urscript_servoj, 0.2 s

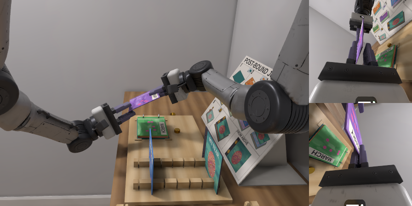R joints 2 -6 -10 87 55 -65 13, 449 19 162, 28 85 -44, 13 42 90, 2. L joints 10 24 -52 59 -7 71 136, 383 103 133, 31 -88 37, -13 -42 -90, 20. Torso joints 663. Base. Camera -344 84 452, 92 -8 -38, -7 -100 3
servoj([0.0294, -0.1024, -0.1787, 1.5231, 0.9652, -1.1297, 0.2278]) # right
rq_move(251) # right
servoj([0.1826, 0.4188, -0.9085, 1.0257, -0.1296, 1.2441, 2.3671]) # left
rq_move(202) # left
set_torso([0.663])
set_base([0.000, 0.000, 0.0000])

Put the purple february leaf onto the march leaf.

rq_move(255) # right
servoj([0.1845, 0.4153, -0.9100, 1.0303, -0.1303, 1.2350, 2.3675]) # left
rq_move(255) # left
